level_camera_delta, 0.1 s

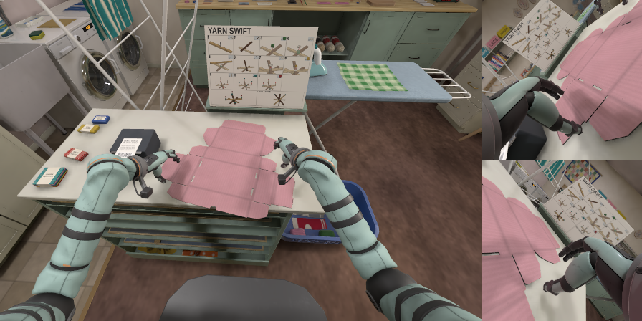R 131 507 424, -9 93 36, -24 -37 90, 55, tips 13 6 105, 18 73 106, 3 73 105. L -232 509 368, 11 97 21, -41 24 -88, 65, tips 13 -1 105, 18 -78 105, 3 -78 105. Base. Camera 552, 0 78 62, 100 0 0

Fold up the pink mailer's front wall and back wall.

R498515499t500500500i500500500m500500500 L502514501500500500501t500500500i500500500m500500500 B500500500
